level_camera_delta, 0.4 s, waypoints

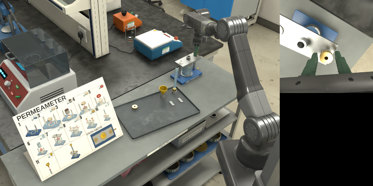R 336 994 1529, 0 100 0, 30 0 95, 39. Base. Camera 1140, 1 65 76, 100 -1 0

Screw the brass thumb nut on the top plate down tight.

R500500500500402500500 B500500500
